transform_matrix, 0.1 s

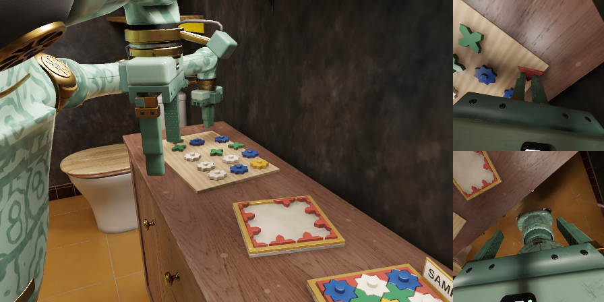R 412 3 1000, 0 0 -100, 0 -100 0, 110. L 399 755 808, 0 1 -100, 59 81 1, 13. Base. Camera 515 -450 1169, -5 93 -36, 100 4 -3
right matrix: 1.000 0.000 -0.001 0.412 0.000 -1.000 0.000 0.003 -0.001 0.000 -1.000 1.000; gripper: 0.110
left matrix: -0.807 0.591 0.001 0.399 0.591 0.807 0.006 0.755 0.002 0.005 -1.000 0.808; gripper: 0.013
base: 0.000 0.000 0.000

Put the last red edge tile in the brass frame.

right matrix: 1.000 0.000 0.000 0.412 0.000 -1.000 0.000 0.003 0.000 0.000 -1.000 1.000
left matrix: -0.769 0.639 0.000 0.409 0.639 0.769 0.006 0.721 0.004 0.005 -1.000 0.815; gripper: 0.000
base: 0.000 0.000 0.001
